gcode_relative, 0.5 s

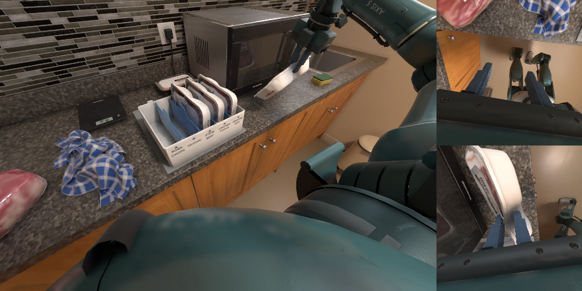R 455 -538 1100, 22 2 -97, -97 -10 -22, 18. L 299 258 1179, 1 0 -100, 0 -100 0, 59. Base. Head -29 49. Camera 99 -38 1306, 58 -32 -75, -48 -88 0

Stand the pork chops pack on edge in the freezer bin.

T1 G91 G1 X1.5 Y-0.5 Z-65.8 A0.7 B-10.7 C-0.2 S11.7
